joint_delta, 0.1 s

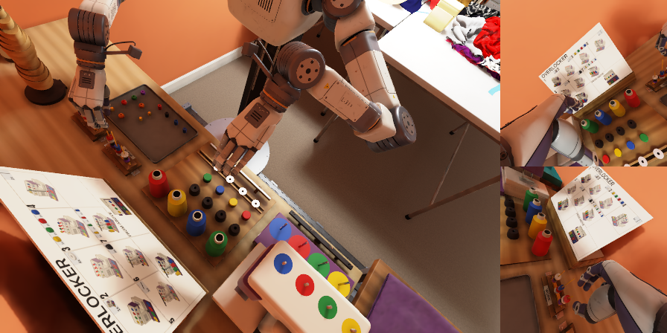R joints 55 29 -59 88 53 -63 10, 623 -69 928, 0 0 -100, 77 64 0, 27, tips 15 26 125, 24 68 126, 7 68 125, -10 42 62, -22 40 56. L joints 43 62 -30 126 55 -90 45, 501 290 1073, 0 0 -100, -100 0 0, 96, tips 15 12 123, 21 -106 124, 4 -106 125, -13 -107 122, -28 -104 102. Torso joints 745. Base. Camera 790 448 1550, -50 -19 -85, -65 73 22

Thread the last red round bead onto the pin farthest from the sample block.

R482557497611491477556501t500500500i500500500m500500500r500500501l500500502 L501499499501499498501500 B500500500
